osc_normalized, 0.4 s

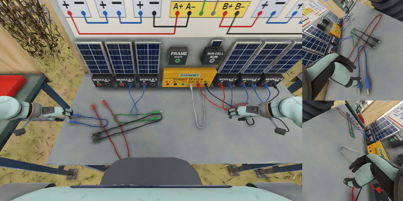R 348 -406 91, 13 -6 -99, 42 91 0, 27, tips 12 19 104, 18 59 105, 3 59 105. L 345 417 88, 13 5 -99, -42 91 -1, 26, tips 13 -20 105, 18 -59 106, 3 -59 105. Base. Head 0 54. Camera 71 5 631, 57 0 -82, 0 -100 0

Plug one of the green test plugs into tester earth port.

[0.002, -0.004, -0.003, 0.000, 0.000, 0.000, 0.34, 0.000, 0.000, 0.000, 0.000, 0.000, 0.000, 0.000, 0.000, 0.000, 0.002, -0.004, 0.001, 0.000, 0.000, 0.000, 0.36, 0.000, 0.000, 0.000, 0.000, 0.000, 0.000, 0.000, 0.000, 0.000, 0.001, 0.107, 0.000, 0.000, 0.000]
